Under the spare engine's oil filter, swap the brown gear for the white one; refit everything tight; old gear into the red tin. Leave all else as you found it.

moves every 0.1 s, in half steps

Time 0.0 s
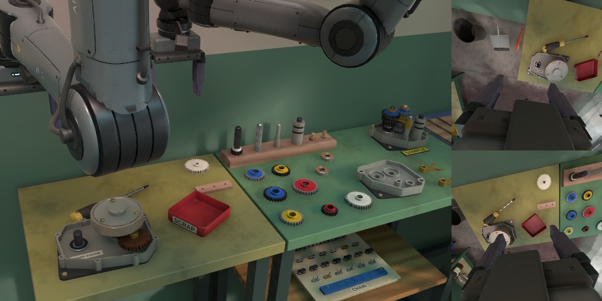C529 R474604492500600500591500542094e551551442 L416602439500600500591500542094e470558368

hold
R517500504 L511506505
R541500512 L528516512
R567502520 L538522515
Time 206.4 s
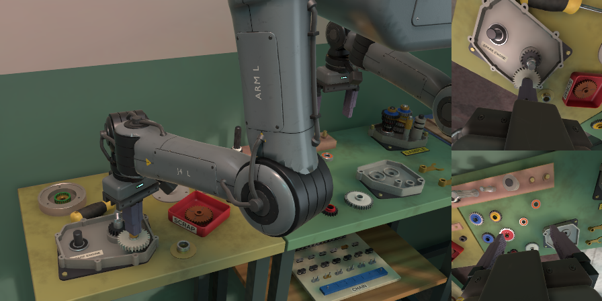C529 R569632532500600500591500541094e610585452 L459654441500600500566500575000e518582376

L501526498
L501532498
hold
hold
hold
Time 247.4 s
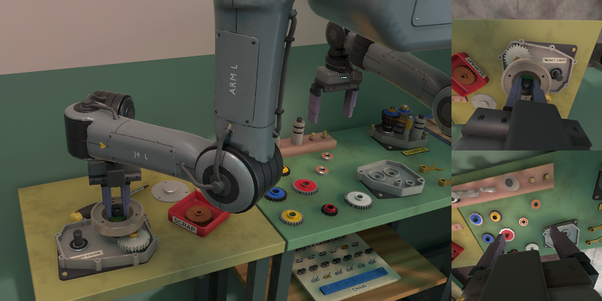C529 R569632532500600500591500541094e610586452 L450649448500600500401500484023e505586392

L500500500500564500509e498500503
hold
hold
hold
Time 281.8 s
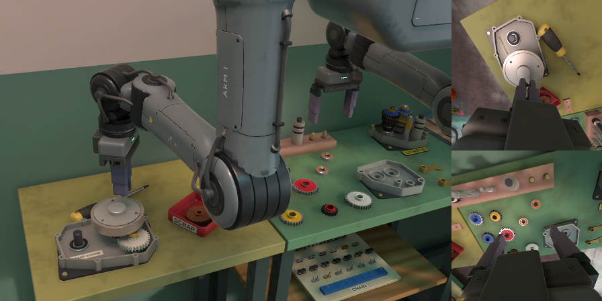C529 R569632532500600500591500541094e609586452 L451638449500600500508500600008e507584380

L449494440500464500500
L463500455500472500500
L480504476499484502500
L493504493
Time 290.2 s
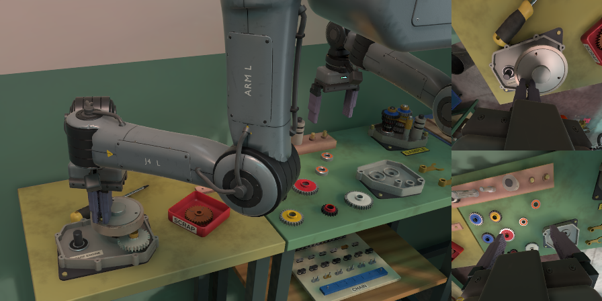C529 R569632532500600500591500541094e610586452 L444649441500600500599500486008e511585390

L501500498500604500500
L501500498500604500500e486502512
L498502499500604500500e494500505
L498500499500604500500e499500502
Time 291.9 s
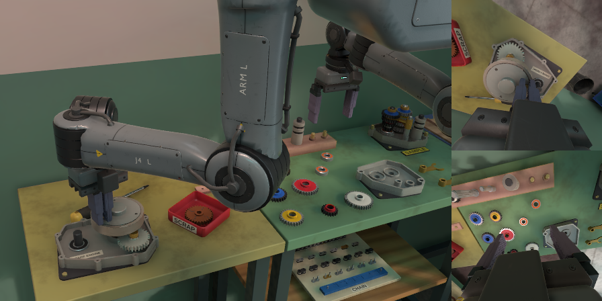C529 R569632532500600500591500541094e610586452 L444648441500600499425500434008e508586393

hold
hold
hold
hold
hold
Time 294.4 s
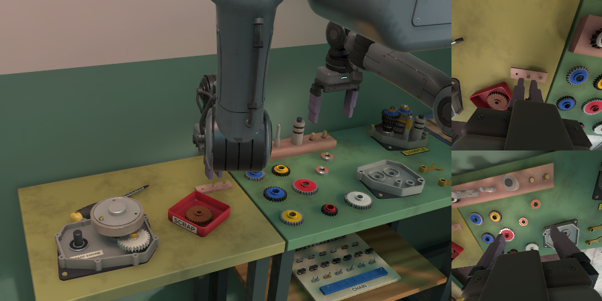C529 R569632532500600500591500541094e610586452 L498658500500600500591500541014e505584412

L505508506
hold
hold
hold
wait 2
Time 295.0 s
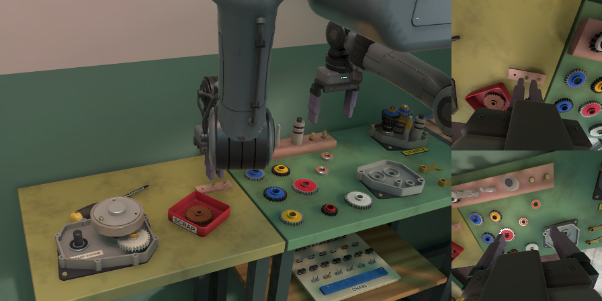C529 R569632532500600500591500541094e610586452 L498659500500600500591500542014e506584412

L500514500
L500528500
L500528503
L500522503
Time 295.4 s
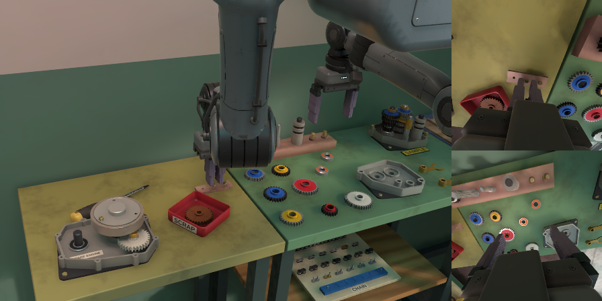C529 R569632532500600500591500541094e610586452 L498663500500600500591500542014e507584414

L499516502
L500510500
L500504500
hold
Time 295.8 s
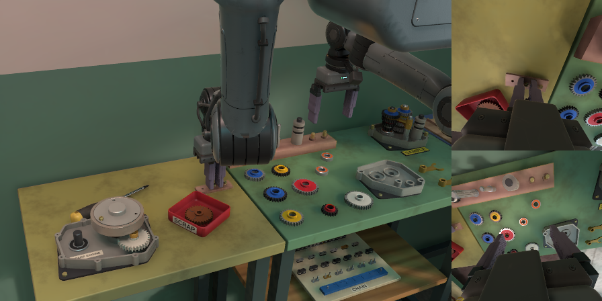C529 R569632532500600500591500541094e610586452 L498665500500600500591500542014e507584415

L500500500500500500496
hold
hold
hold
L500500500500500500497
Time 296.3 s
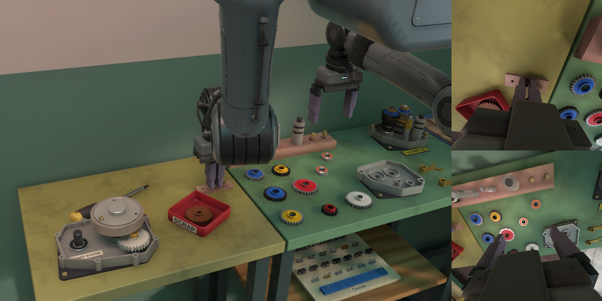C529 R569632532500600500591500541094e610586452 L498666500500600500591500542009e507584415

hold
hold
hold
L500486500
L500474500
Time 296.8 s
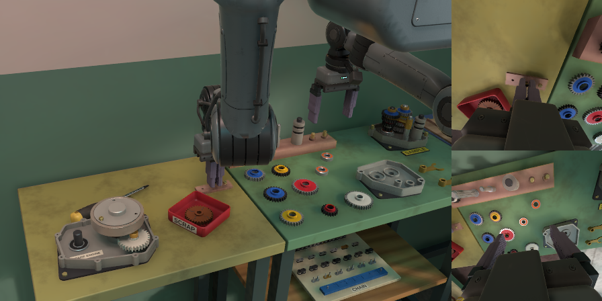C529 R569632532500600500591500541094e610586452 L498664500500600500591500542008e507584414

L498468499
L497466498
L490452493500494500500
L478438482500486500500
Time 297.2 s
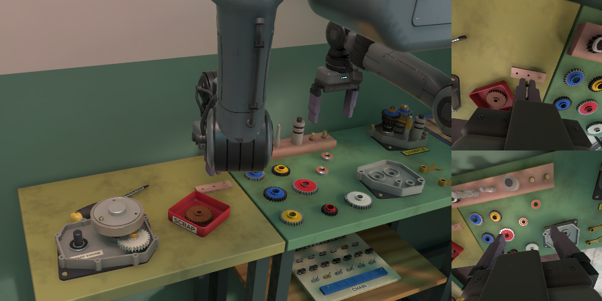C529 R569632532500600500591500541094e609586452 L496654499500600501589500545008e505584411

L456442462499474502500
L434454444497462500500
L423464436498456499500
L421470435500454500500
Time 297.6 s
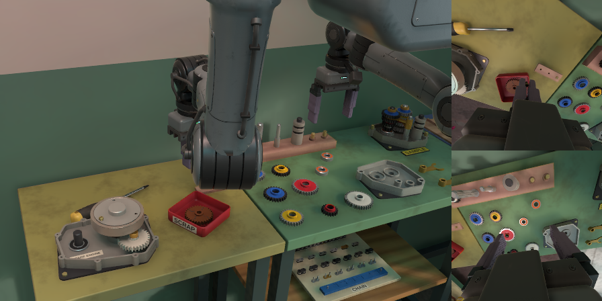C529 R569632532500600500591500541094e609586452 L482644487500600500573500568008e501586401

L422476433500452500500
L421478432500452500500
L419480434500452500500
L421484435499454502500e483498471
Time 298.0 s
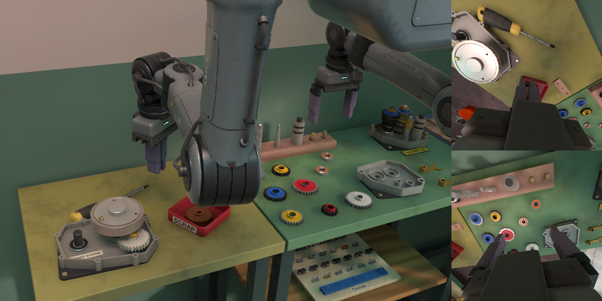C529 R569632532500600500591500541094e609586452 L467640474500600501548499588008e499586392

L421486435497454500500
L424488437498456499500
L437494446500462500500
L453500459499470502500
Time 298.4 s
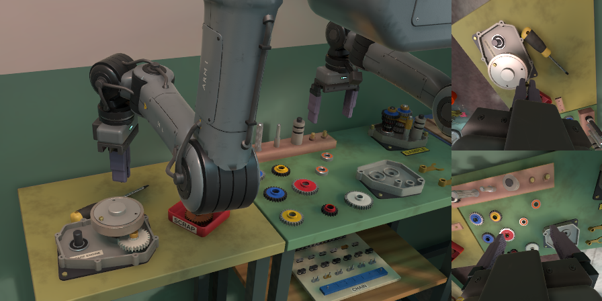C529 R569632532500600500591500541094e609585452 L450637460500600501514499599008e498585388

L472504478499484502500
L490504493
L500504500
hold
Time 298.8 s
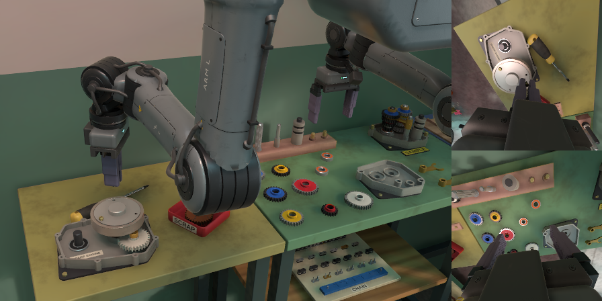C529 R569632532500600500591500541094e610585452 L447638458500600500509500600008e498585388

L500502500
hold
hold
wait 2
L500516500500454500500
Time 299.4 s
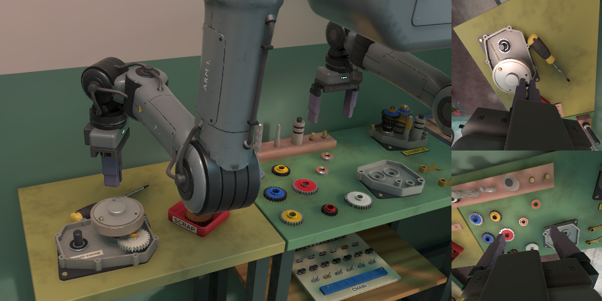C529 R569632532500600500591500541094e610586452 L447639458500600500505500600008e498585388

L500534500500406500500
L500534500500392500500
L499524502500390500500
L497516500500390500500
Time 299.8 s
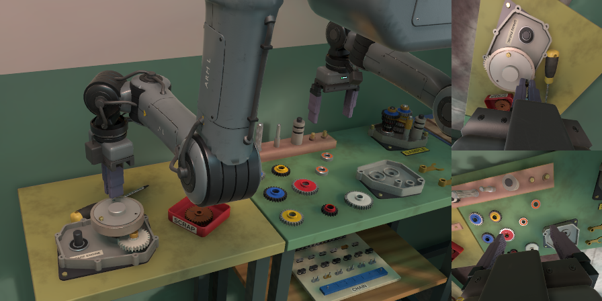C529 R569632532500600500591500541094e610585452 L447645458500600500438500578008e498586393

L500510500500390500500
L501508498500392500500e502500514
L500508500500400500500e510502507
L501506498500438500500e508502503
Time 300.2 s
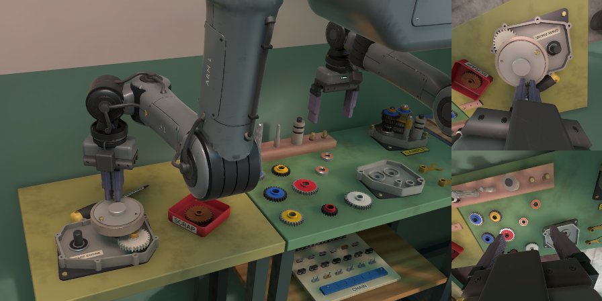C529 R569632532500600500591500541094e610586452 L447647458500600500400500503008e499586397

L500502500500478500500
hold
hold
L500500500500456500500e502500501
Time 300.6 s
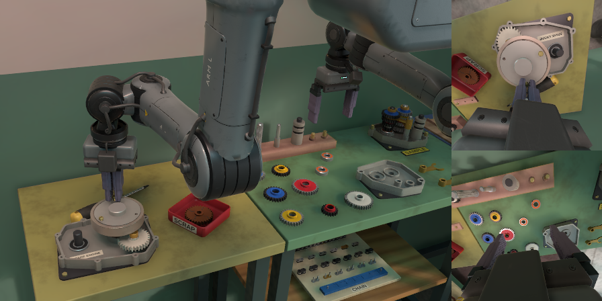C529 R569632532500600500591500541094e610586452 L447647458500600500400500499008e499586397

L500502500500412500500e504500501
L500502500500394500500e504500501
L500502500500390500500e503500502
L500502500500390500500e501500506
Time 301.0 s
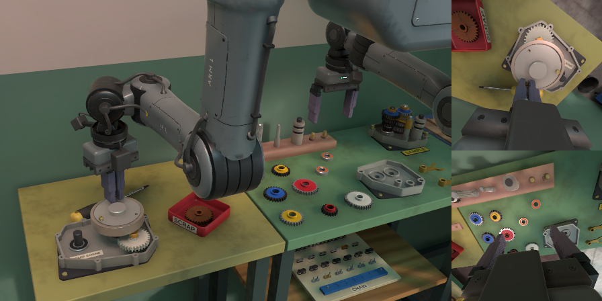C529 R569632532500600500591500541094e610586452 L447647458500600500435500424008e500586397

L500502500500394500500e497500508
L500504500500412500500
L502504501500434500500e505500511
L502502501500464500500
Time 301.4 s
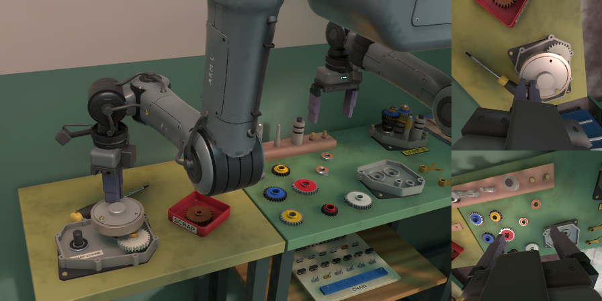C529 R569632532500600500591500541094e610586452 L447648458500600500489500401008e500586400

hold
hold
L500502500500546500500
L500502500500590500500
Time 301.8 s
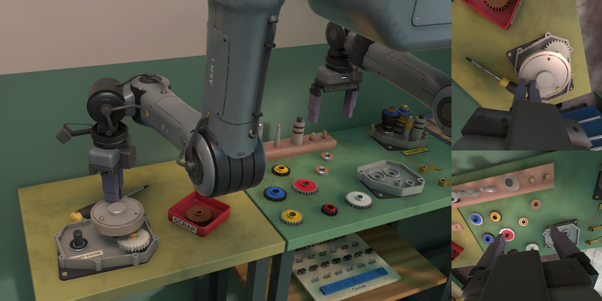C529 R569632532500600500591500541094e610586452 L447648458500600500477500403008e500586399

L500502500500606500500
L502502501500608500500
L502502501500610500500
L502502501500610500500
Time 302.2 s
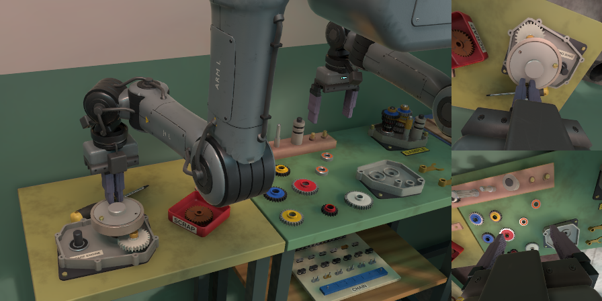C529 R569632532500600500591500541094e610586452 L447648458500600500414500449008e503586394

L500502500500608500500
L500502500500608500500
L500502500500610500500
L500502500500610500500
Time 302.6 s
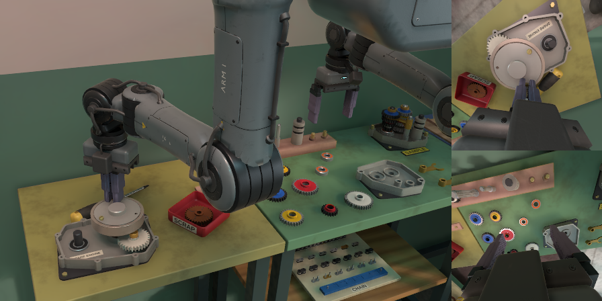C529 R569632532500600500591500541094e610586452 L447648458500600500408500538008e505586391

L500502500500608500500
L500502500500608500500
L500502500500608500500
L500502500500608500500
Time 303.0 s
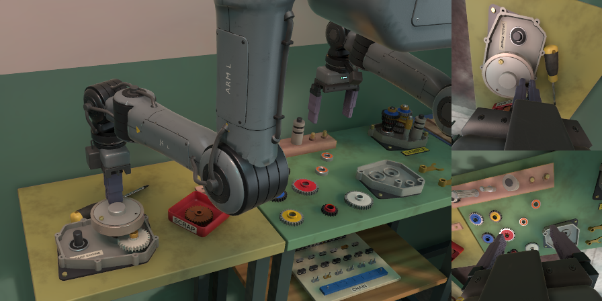C529 R569632532500600500591500541094e610586452 L447648458500600500455500589008e507586390

L500502500500610500500
L500502500500610500500
L500502500500608500500
L500502500500608500500
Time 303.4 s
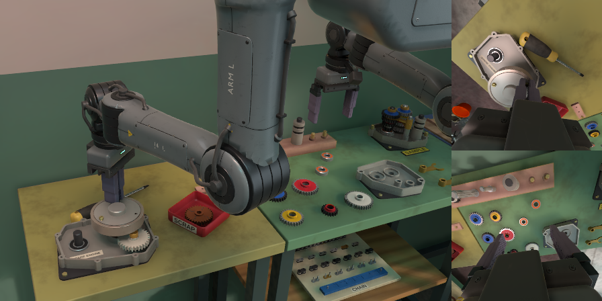C529 R569632532500600500591500541094e610586452 L447648458500600500544500590008e507586391

L500502500500608500500
L500502500500608500500
L500502500500608500500e486502520
L500502500500608500500
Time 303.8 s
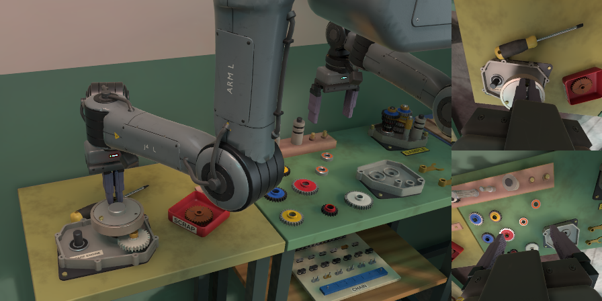C529 R569632532500600500591500541094e610586452 L447648458500600500596500528008e506586393

L500502500500608500500
L500502500500608500500
L500502500500608500500
L500500500500608500500
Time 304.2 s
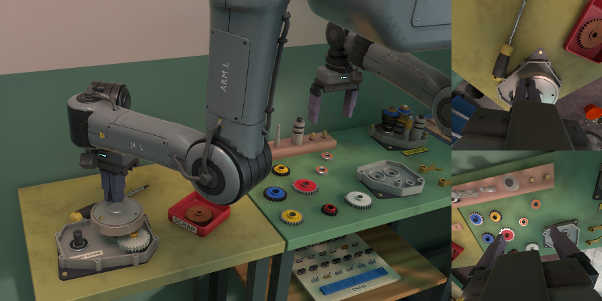C529 R569632532500600500591500541094e609586452 L447648458500600501586500449008e502586397

L500502500500606500500e484498509
L499502502499606502500e494498498
L500500500499606502500e498500496
L500500500500608500500e497500498
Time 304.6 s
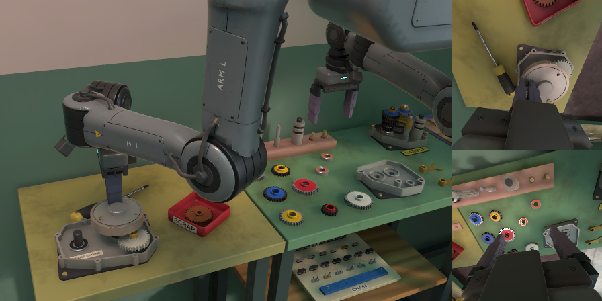C529 R569632532500600500591500541094e609586452 L447648458500600500532500405008e500586398

L499502502500608500500e497498498
L499502502500608500500e500500497
L500500500500608500500e501500498
L500498500500606500500e500500500
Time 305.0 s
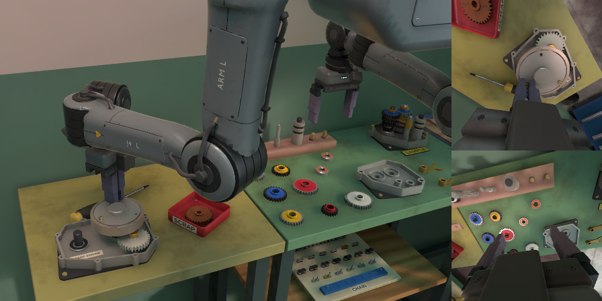C529 R569632532500600500591500541094e610586452 L447648458500600500443500418008e500586398

L500498500500608500500e502500501
L499496502500608500500e500500503
L499496502502608501500
L499496502502600501500e495500511
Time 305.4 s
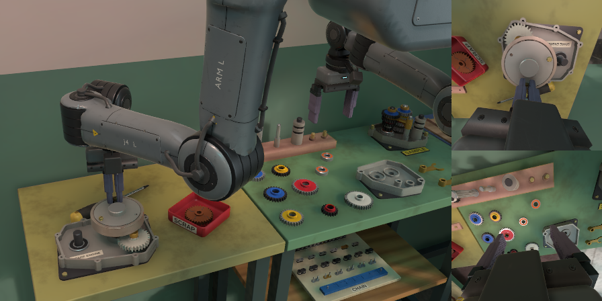C529 R569632532500600500591500541094e610585452 L447648458500600500403500475008e499586398

L499496502500562500500
hold
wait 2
L499496502500500500506
hold
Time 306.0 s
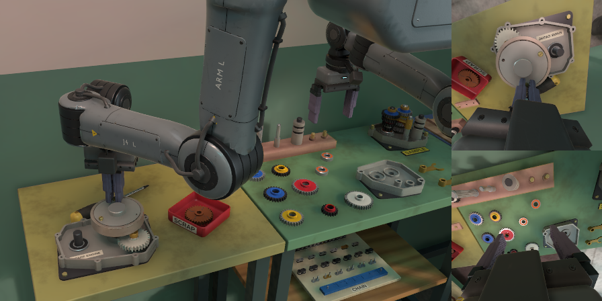C529 R569632532500600500591500541094e609586452 L447648458500600500400500503008e499586400

hold
hold
hold
hold
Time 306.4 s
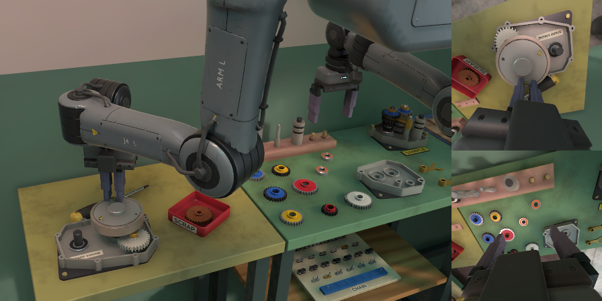C529 R569632532500600500591500541094e609586452 L447648458500600500400500503014e500586400

hold
hold
hold
L500490500
L503482502500494500500e529498518
